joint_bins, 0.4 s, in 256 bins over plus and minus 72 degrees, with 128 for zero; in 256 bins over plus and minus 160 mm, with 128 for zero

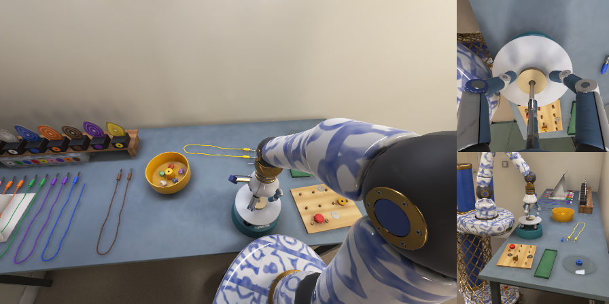R joints -52 6 -19 136 4 38 45, 306 167 143, -1 0 -100, 97 -25 -1, 63, tips 0 -39 147, 34 19 147, -34 20 146. Torso joints 585. Base. Head 19 52. Camera 11 175 753, 58 20 -79, 32 -95 0

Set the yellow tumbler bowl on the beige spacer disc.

127 121 128 125 124 138 132 114 128 128 128 128 128 128 128 128 128 128 128 128 128 128 128
